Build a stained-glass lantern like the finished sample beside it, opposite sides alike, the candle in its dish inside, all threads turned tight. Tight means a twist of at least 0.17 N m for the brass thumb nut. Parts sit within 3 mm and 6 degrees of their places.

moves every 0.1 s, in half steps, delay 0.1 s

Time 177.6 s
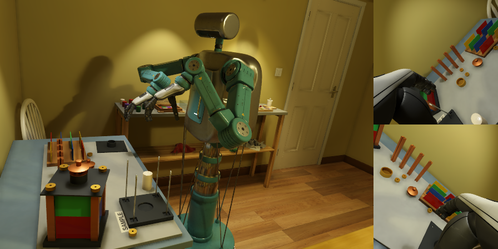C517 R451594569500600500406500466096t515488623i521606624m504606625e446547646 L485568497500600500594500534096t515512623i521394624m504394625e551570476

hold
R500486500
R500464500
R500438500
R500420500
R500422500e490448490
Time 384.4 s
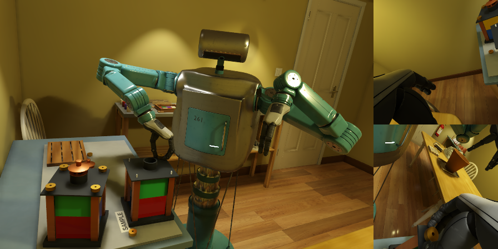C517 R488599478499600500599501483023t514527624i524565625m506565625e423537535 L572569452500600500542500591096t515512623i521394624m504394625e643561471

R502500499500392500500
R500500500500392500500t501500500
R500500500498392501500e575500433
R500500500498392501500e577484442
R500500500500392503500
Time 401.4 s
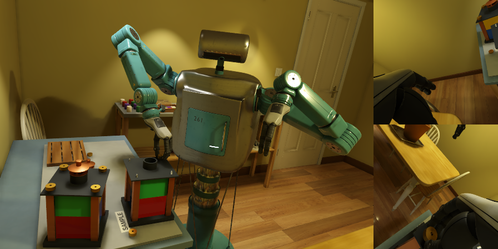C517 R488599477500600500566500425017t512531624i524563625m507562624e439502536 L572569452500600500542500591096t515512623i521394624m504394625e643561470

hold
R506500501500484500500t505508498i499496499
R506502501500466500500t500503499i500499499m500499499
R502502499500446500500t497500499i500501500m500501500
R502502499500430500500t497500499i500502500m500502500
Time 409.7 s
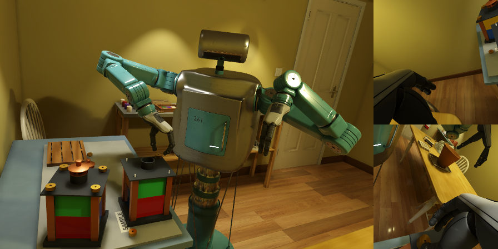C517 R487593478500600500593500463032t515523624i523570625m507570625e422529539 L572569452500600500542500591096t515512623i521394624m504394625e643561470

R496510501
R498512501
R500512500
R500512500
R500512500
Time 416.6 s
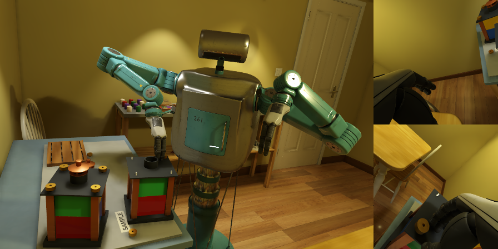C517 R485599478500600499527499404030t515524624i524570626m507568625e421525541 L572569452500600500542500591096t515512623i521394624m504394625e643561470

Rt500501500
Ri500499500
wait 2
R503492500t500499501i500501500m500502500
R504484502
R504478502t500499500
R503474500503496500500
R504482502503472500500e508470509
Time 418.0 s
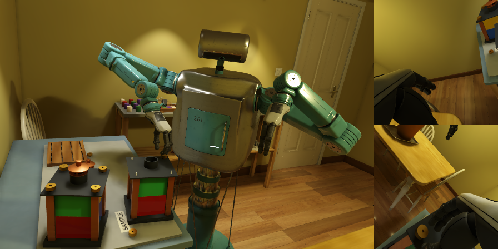C517 R488593479499600500566501425031t515524624i524570626m507570625e422522543 L572569452500600500542500591096t515512623i521394624m504394625e643561470

R513500503500420500500e496588470
R515502506500402500500e516572450
R514502504500390500500
R508500501500388500500
R503500500500388500500e563516422
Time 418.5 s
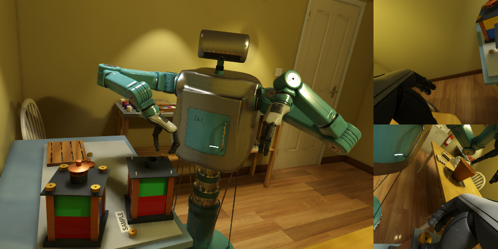C517 R491593480499600500600501497031t515524624i524570626m507570625e423542533 L572569452500600500542500591096t515512623i521394624m504394625e643561470

R500500500498386501500
R500504500498412501500
R499510498500456503500
R497518500500488503500
R498522501
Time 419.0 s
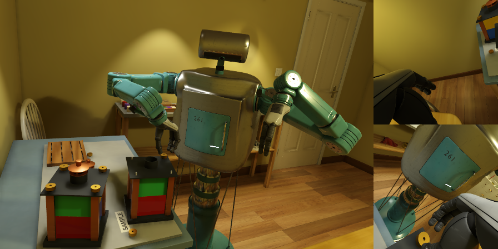C517 R491594479500600500571500570031t515524624i524570626m507570625e438545518 L573569452500600500542500591096t515512623i521394624m504394625e643561470

R500522500
R502516499
R500512500
hold
hold
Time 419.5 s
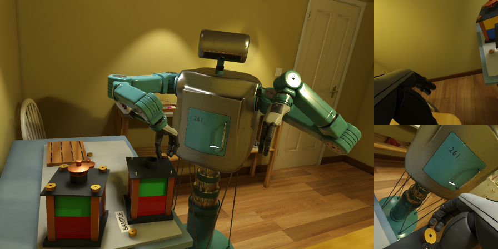C517 R491599479499600500571501571031t515524624i524570626m507570625e438548517 L572569452500600500542500591096t515512623i521394624m504394625e643561470

hold
R496498498t500505500i499493500m500494500
R493498498t500511500i499489500m500489500e498490501
R495498497t501504499i499497499m499498499
Rt501513496i499494497m499495497
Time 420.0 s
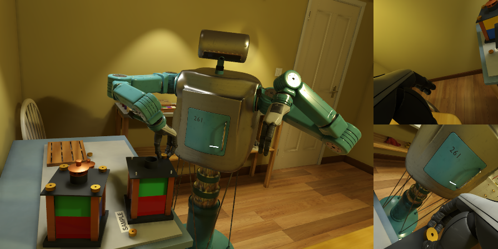C517 R490598479499600500571501571020t515529625i524563626m507564626e438547518 L572569452500600500542500591096t515512623i521394624m504394625e643561470

Rt503523492i498489496m499490495
Rt503528489i498485495m499486494
hold
Rt504527489i498485495m500487495
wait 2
R501498502500508500500
R500498500500516500500
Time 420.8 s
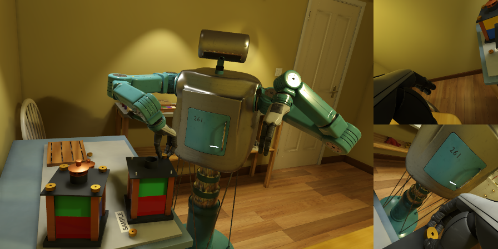C517 R490599479499600500571501570016t514532624i524562625m507563625e438547517 L572569452500600500542500591096t515512623i521394624m504394625e643561470

R500498500500520500500
R500500500500522500500
R500500500500524500500
R500498500500524500500
R500498500500524500500
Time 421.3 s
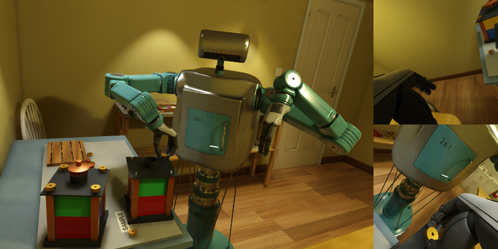C517 R490599479499600500583501555016t511532623i524562625m507563625e434547521 L572569452500600500542500591096t515512623i521394624m504394625e643561470

R500500500500524500500t508527489m499486494
R501500502500524500500
R501498502500524500500e484492516
R500498500500524500500t510528489
R500498500500524500500
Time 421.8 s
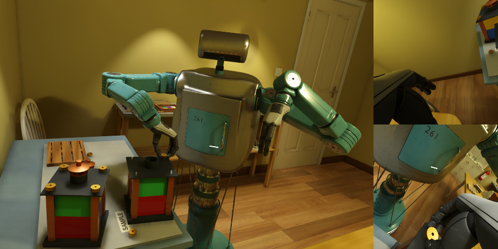C517 R490599479499600500593501536015t511532623i524561625m507563625e430547525 L572569452500600500542500591096t515512623i521394624m504394625e643561470

R500498500499524498500
R500500500499522498500
R500500500500514500500
Rt511528489
hold
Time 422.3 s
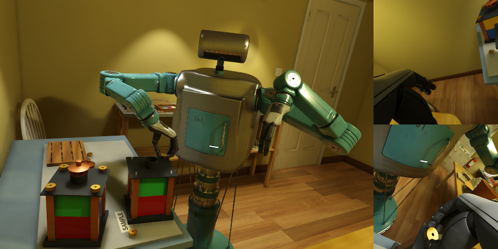C517 R490598479500600500598500520015t511532623i524561625m507563625e427547528 L572569452500600500542500591096t515512623i521394624m504394625e643561470

hold
Rt509522492i498490496m499489495
Rt503507498i499497499m500496499
Rt500499500i500501500m500501500
Rt500499500i500501500m500501500
Rt500499500i500502500m500501500
Rt501498500i500502500m500502500
Rt501496500i500504500m500504500
hold
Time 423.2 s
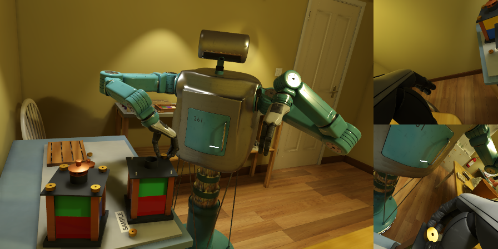C517 R490598479500600500598500519021t510529623i525564625m507566625e427546528 L572569452500600500542500591096t515512623i521394624m504394625e643561470

Rm500501500
Rt502499500i499501500
Rt503500501i499501500
hold
Rt502500501
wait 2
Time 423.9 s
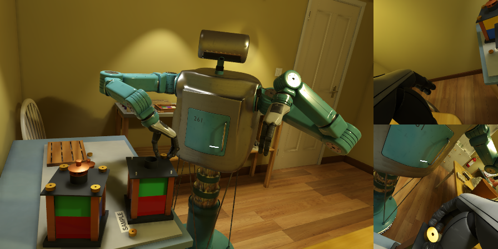C517 R490598479499600500598500519027t514526625i524568625m507568625e426546528 L572569452500600500542500591096t515512623i521394624m504394625e643561470

R498478501500502500500t501495500i500506500m500506500
R492458506500504500500t501489500i500511500m500511500
R465462529500512500500e467478548
R434482555500522500500e445486587
R416504572500530500500e439494612
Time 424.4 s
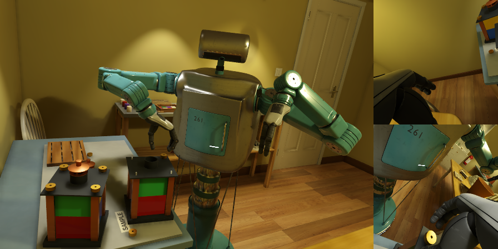C517 R485592483499600500599501513047t515516625i524578625m507578625e423543533 L573569452500600500542500591096t515512623i521394624m504394625e643561470

R410518577500532500500
R410524577500532500500
R410530577500532500500
R409532575501532502500
R409534575503532500500
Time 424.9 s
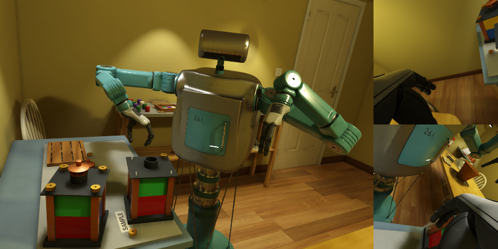C517 R461597503500600499599500483049t515515625i524579625m507579625e410545566 L572569452500600500542500591096t515512623i521394624m504394625e643561470

R410534577502532499500
R410534574500532500500
R410536574501530502500
R410538574501530502500
R412538575501532502500
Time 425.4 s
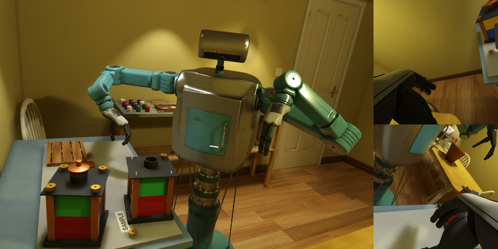C517 R436607523500600500589500455049t515515625i524579625m507579625e413548598 L572569452500600500542500591096t515512623i521394624m504394625e643561470

R412540575500532500500e533500571
R412540573500530500500e530504558
R412542570501530502500e525504546
R414546571501530502500
R416550572500530500500
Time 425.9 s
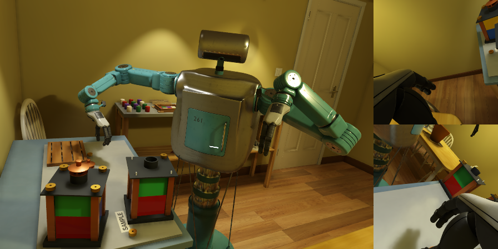C517 R412618543500600500573500431049t515515625i524579625m507579625e421548617 L572568452500600500542500591096t515512623i521394624m504394625e643562470

R424554565501528502500
R435556553501524502500
R458552534501514502500
R481542515501506502500
R494524505
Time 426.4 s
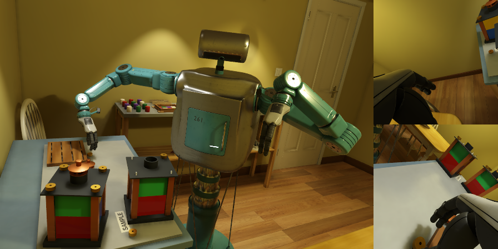C517 R396632556500600500558500418049t515515625i524579625m507579625e422548618 L572569452500600500542500591096t515512623i521394624m504394625e643561470

R498508501
hold
hold
hold
R502518499t500505500i500497500m500497500
R500536497499500498500t500507500i500495500m500495500
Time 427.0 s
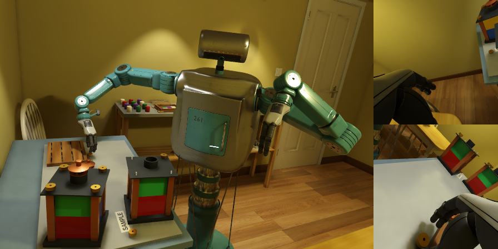C517 R396634557499600500557501418049t515515625i524579625m507579625e421549617 L572569452500600500542500591096t515512623i521394624m504394625e643561470

R500538497m500495500
R502528499t500505500i500495500m500495500
R501516502t500505500i500496500m500495500
Ri500496500m500495500
R500500500t500505500i500496500m500495500
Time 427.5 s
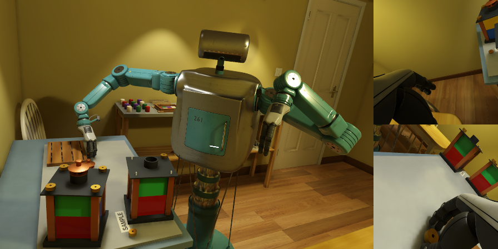C517 R396642556500600500557500418032t516524625i524571625m507571625e419550613 L572569452500600500542500591096t515512623i521394624m504394625e643561470

Rt500505500i500496500m500495500
Rt500505500i500496500m500495500
Rt499505500i500496500m500495500
Rt499500500i500496501m500495500
Ri500496500m500500499
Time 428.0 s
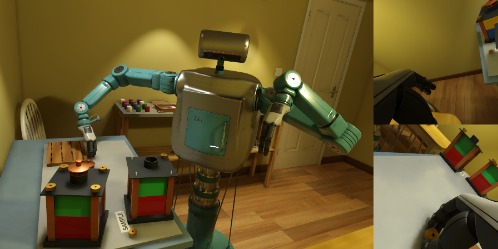C517 R396642556500600500557500418021t515529625i524565625m507565626e419550613 L572569452500600500542500591096t515512623i521394624m504394625e643561470

R502496499i500495500
R503480495500498500500i500494499
R510460487500496500500i500495500
R528450461500490500500t501506499i500499500m500499500
R549448436500484500500t501509498i499499499m500497499
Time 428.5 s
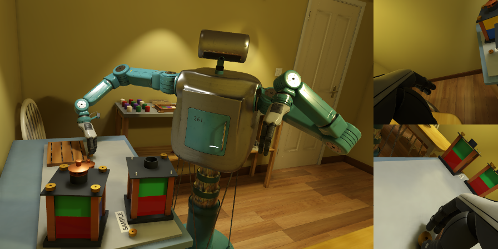C517 R398636554500600500559500419019t515528625i524558625m507565625e420549615 L572569452500600500542500591096t515512623i521394624m504394625e643561470

R560448419500480500500t501513497i499497499m499495499
R565446413500478500500t500503500i500496500m500497500
R567448411499476498500t499500501m500497501
R568448410499476498500t499499501i500497500m500497501
R570450412500476500500t500502501i500496501m500496501
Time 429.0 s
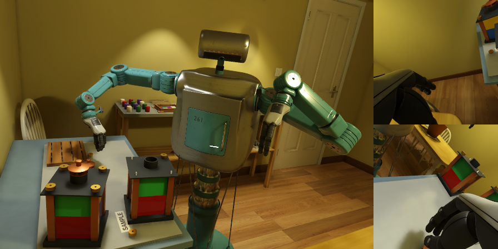C517 R415622532500600500574500433006t515536624i524555625m506560625e417548610 L572569452500600500542500591096t515512623i521394624m504394625e643561470

R570450412500478500500t500504500i500496500m500495500
R568450410499478498500t500504500m500495500
R568450410499476498500t500505500m500494500e476488408
R568452410499476498500t500501500i500499500m500499500
R566450410500478500500t500505498i499497499m500498498
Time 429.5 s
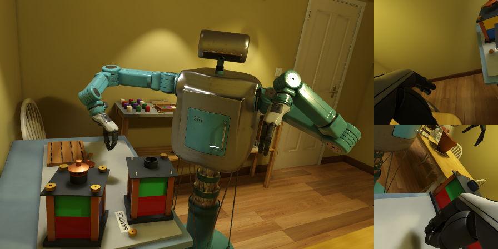C517 R434608508500600500587500450000t515541625i524551625m506553626e410548590 L572569452500600500542500591096t515512623i521394624m504394625e643561470

R568454410500476500500t501509497i499495498m500496498
R570454412499476498500t501511496i498495498m500495498
R568454410499478498500t501503499i500498499m500499500
R568454410500478500500e526480387
R565460415500478500500e536474390
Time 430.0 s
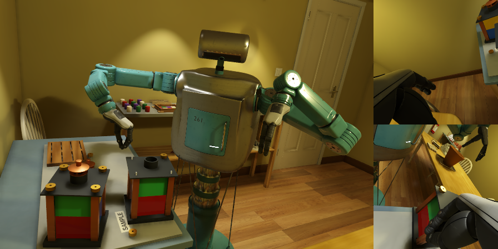C517 R452596484500600500595500470000t515542624i524550625m507552625e411543560 L572569452500600500542500591096t515512623i521394624m504394625e643561470

R558470426499480498500
R539496450497486500500i499498500
R518516475
R505516491
R502508499500500500500i499498499
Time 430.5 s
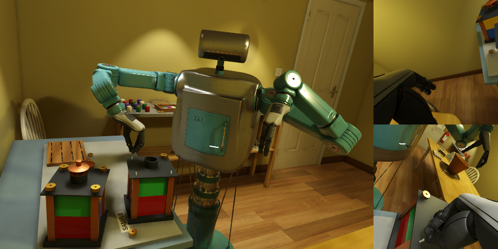C517 R463593470500600500598500482000t515542624i524550626m507552625e419541539 L572569452500600500542500591096t515512623i521394624m504394625e643561470

hold
hold
R485500520500504500500t500502499
R468502542500510500500t500495501i500505501m500506501
R450512565500516500500t500483501i502517501m501518501
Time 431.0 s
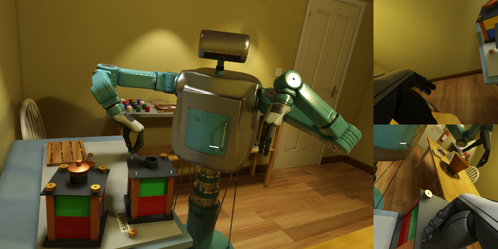C517 R461593473500600500598500480000t515542624i524550625m507552625e419542541 L572569452500600500542500591096t515512623i521394624m504394625e643561470

R437522581500522500500t500474501i501525501m500523501e463506606
R429530593500524500500t500478500i500519500m500520500e469508616
R427532597500526500500i499514499
R425536598500526500500
R425536598502526499500
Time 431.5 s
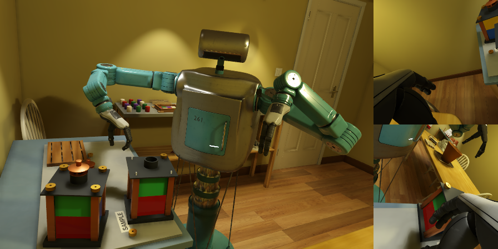C517 R443600496500600499592500460046t515516625i524576626m507578626e410544569 L572569452500600500542500591096t515512623i521394624m504394625e643561470

R424536596503526500500
R424538596501524502500
R427538597500524500500
R427540597500526500500
R425540595501526502500
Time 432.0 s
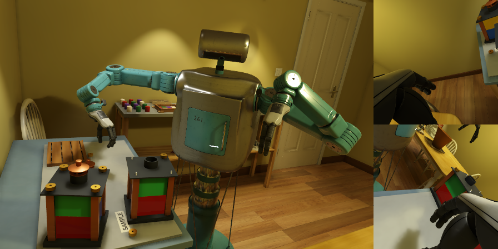C517 R423610522500600499580499440049t515515624i524579626m507578626e413548599 L572569452500600500542500591096t515512623i521394624m504394625e643561470

R427542594503524500500e532508567 Le499500498
R427546594502524499500
R429550590500524500500
R435556585501522502500
R443558573501518502500
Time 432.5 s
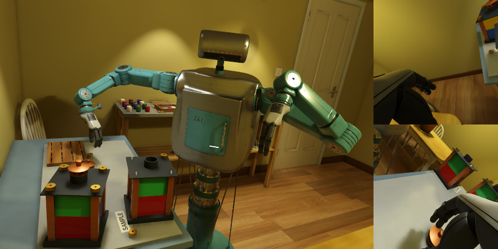C517 R403623546500600499564499423049t515515624i524579626m507578626e421549617 L572569452500600500542500591096t515512623i521394624m504394625e643561470

R464556548501512502500
R482546522501506502500
R495526507
hold
hold
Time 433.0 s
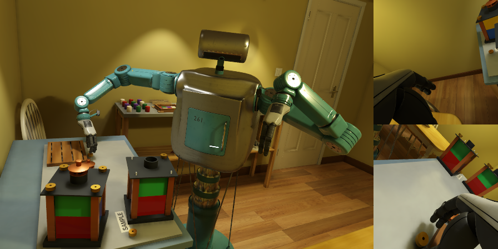C517 R396634555500600500558500418049t515515624i524579626m507578625e421550617 L572569452500600500542500591096t515512623i521394624m504394625e643561470

R499500498
hold
hold
R504518499t500505500i500496500m500497500
R504536499500502500500t500507500i500494500m500495500
R502538499m500495500
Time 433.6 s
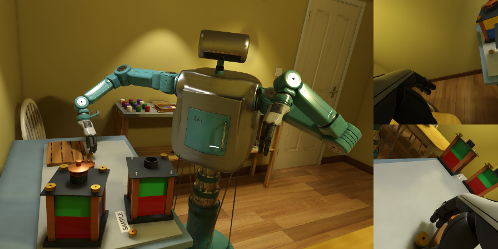C517 R396635555500600500558500418047t515516624i524578626m507578625e421550616 L572569452500600500542500591096t515512623i521394624m504394625e643561470

R502528499t500505500i500494500m500495500
R500514500t500504500i500494500m500495500
R500504500t500504500i500494500m500494500
Rt500504500i500494500m500494500
Rt500505500i500494500m500494500
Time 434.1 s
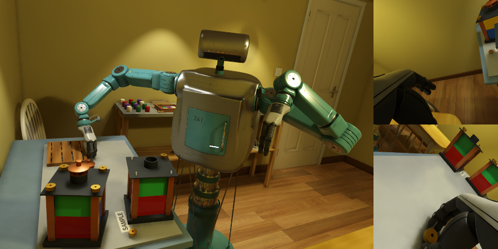C517 R397641555500600500557500418030t515524625i524568626m507569626e419550613 L572569452500600500542500591096t515512623i521394624m504394625e643561470

Rt500505500i500494500m500494500
Rt500505500i500493500m500494500
Rt500500499i500493500m500499500
Rt500504499i499498499m499498499
R502498499t501509498i499498498m499497498
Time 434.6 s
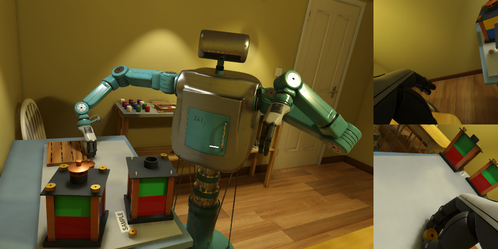C517 R397641555500600500557500418020t515527625i525560626m507562626e419550613 L572569452500600500542500591096t515512623i521394624m504394625e643561470

R503480495500498500500t501512497i499498498m500496498
R510460487500496500500t501509498m500497499
R529450463500490500500i499495499m500496499
R547448438500484500500
R560446419500480500500t501509498m500495498
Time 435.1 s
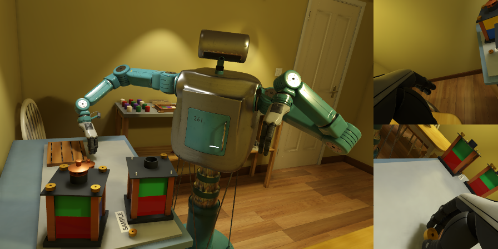C517 R400635551500600500560500420018t515529624i524561626m506562626e420550615 L572569452500600500542500591096t515512623i521394624m504394625e643561470

R565446413499478498500t501510498i499494498m500495498
R567448414499476498500t501511497m500494498
R568448413499476498500
R567448411500476500500
R567450411500476500500
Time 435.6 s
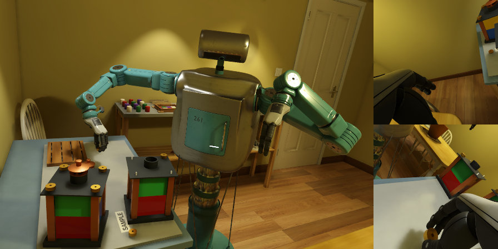C517 R417620529500600500575500434017t515529624i524561625m507562626e415549606 L572569452500600500542500591096t515512623i521394624m504394625e643561470

R567450411499478498500
R567450411499478498500e478484407
R568450410500476500500
R567452411500476500500
R568454413499478498500
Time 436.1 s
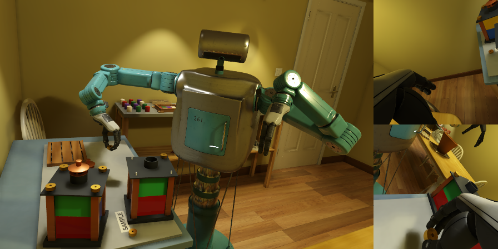C517 R435607505499600500588501452017t515529624i524561625m507562626e410546583 L572569452500600500542500591096t515512623i521394624m504394625e643561470

R568452413499478498500e509474389
R568454410500476500500
R568456410500476500500
R565462415499478498500
R557470427497480500500
